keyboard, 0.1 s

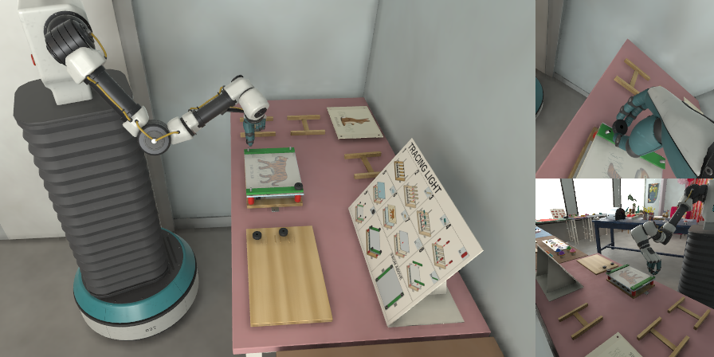R -57 802 1222, 0 100 0, -4 0 100, 18, tips 15 29 124, 24 63 125, 6 61 125, -10 43 56, -22 42 51. Base. Camera 906, 0 62 78, 100 -1 0

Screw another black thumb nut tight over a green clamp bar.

> a2 f1 s2 x15
